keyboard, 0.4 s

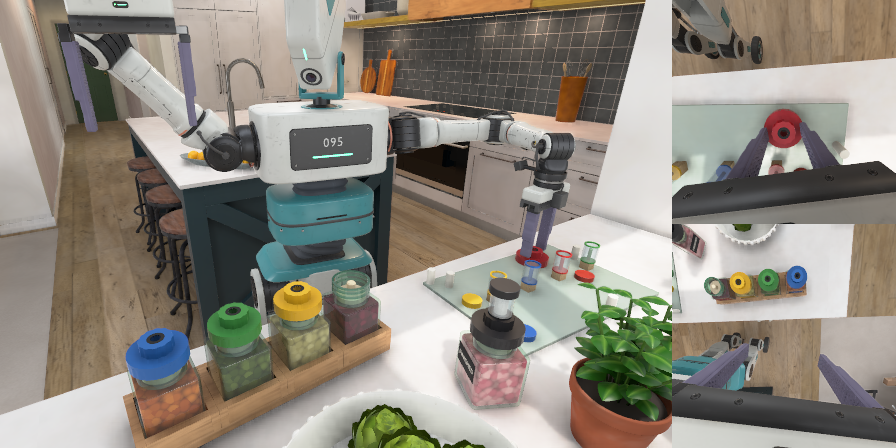R -291 92 621, 0 100 0, -94 0 -35, 128. L 499 454 914, -1 100 1, 82 0 57, 58. Base. Camera 500, 0 39 92, 100 0 0

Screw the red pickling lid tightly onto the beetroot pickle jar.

L> f4 s1 x22
